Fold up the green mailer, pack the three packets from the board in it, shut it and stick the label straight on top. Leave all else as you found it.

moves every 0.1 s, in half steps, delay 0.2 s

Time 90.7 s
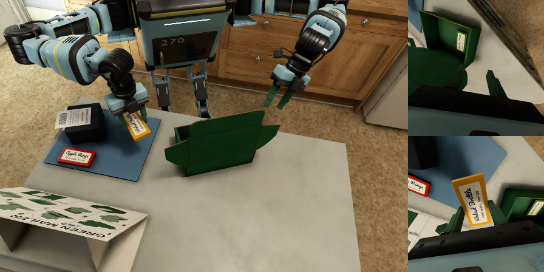C554 R457674384507599488586500551054e381625419 L564663400466588469587542524050e620626484

R621508475500526500500e620492464
R620514491500514500500e617502475
R615526504497506499500e611512482
R611542508e604516490
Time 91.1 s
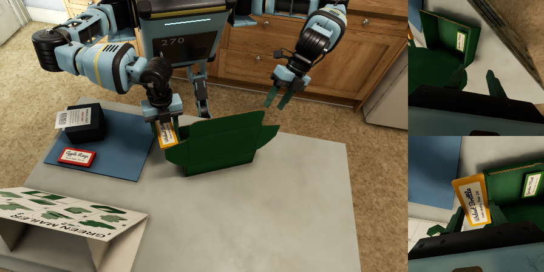C554 R483676378504599488596500529054e407623409 L564664400466588469587542524050e620627484

R583570506
R541600502
R511602499
R498584501e503540496
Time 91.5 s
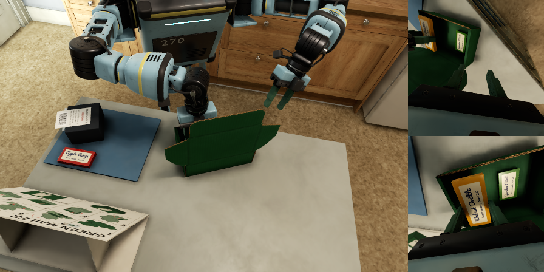C554 R504683379503599486596500526054e429627406 L564664400466588469587542524050e620627484

R498550501
R500520500
hold
hold
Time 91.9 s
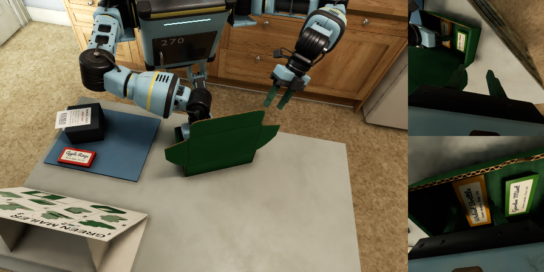C554 R507703379504599486596500527054e431636406 L564663400466588468587542524050e620626484

R500502500501500502524
hold
hold
hold
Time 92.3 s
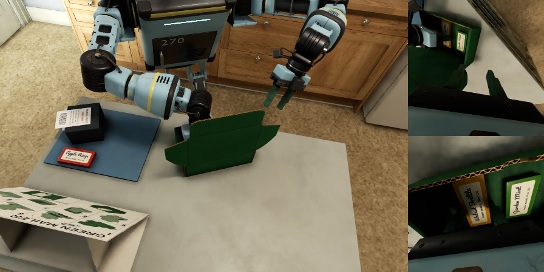C554 R507704379504599486596500527061e431636406 L564663400466588469587542524050e620626484

R498498501
R500492500
R500482500
R499454503
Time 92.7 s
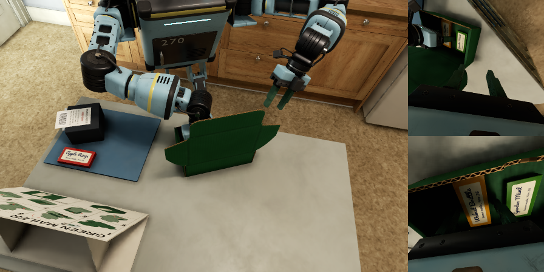C554 R507704380503599486596501527078e431636406 L564664400465588469587542524050e620627484

R497426504
R487406504e478450506
R469402504e466444508
R438420497e437458508
